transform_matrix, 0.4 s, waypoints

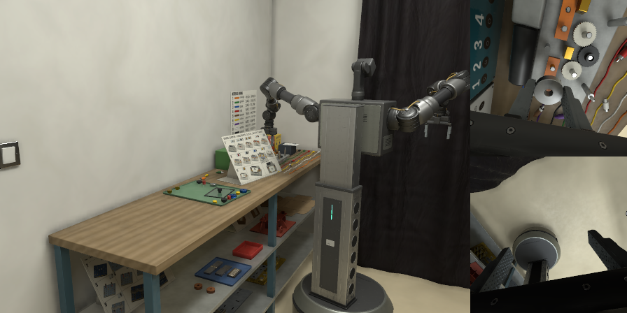R 569 -274 256, 0 0 -100, 0 -100 0, 110. L 263 741 129, 0 0 -100, 31 -95 0, 39. Base. Camera -1934 -895 612, 73 65 -20, 66 -75 0
right matrix: 1.000 0.000 0.000 0.569 0.000 -1.000 -0.001 -0.274 0.000 0.001 -1.000 0.256; gripper: 0.110
left matrix: 0.950 0.312 -0.003 0.263 0.312 -0.950 -0.002 0.741 -0.003 0.001 -1.000 0.129; gripper: 0.039
base: 0.000 0.000 0.000

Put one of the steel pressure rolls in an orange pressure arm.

right matrix: 1.000 0.000 -0.001 0.569 0.000 -1.000 0.000 -0.274 -0.001 0.000 -1.000 0.257
left matrix: 0.955 0.296 0.003 0.273 0.296 -0.955 0.003 0.738 0.004 -0.002 -1.000 0.119; gripper: 0.001
